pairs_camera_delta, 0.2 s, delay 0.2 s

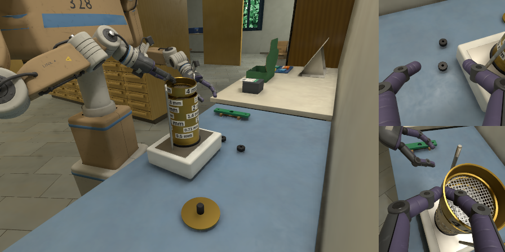R -62 -157 711, 72 31 62, 56 26 -78, 0, tips 0 -6 144, 0 6 146. L 77 -123 869, 55 76 -33, -78 32 -54, 58, tips 0 37 146, 0 -37 147. Base. Camera 461, -6 -89 -44

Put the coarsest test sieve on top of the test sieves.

R: position x=+2 y=+12 z=+5 rotation rx=-0.1 ry=+0.1 rz=-0.2 thumb thumb_x=+0 thumb_y=+25 thumb_z=-16 index index_x=+0 index_y=-39 index_z=-29 | L: position x=+0 y=+0 z=+0 grip=+1 thumb thumb_x=+0 thumb_y=+0 thumb_z=+0 index index_x=+0 index_y=+0 index_z=+0 | base forward=+0 left=+0 turn_left=+0.0
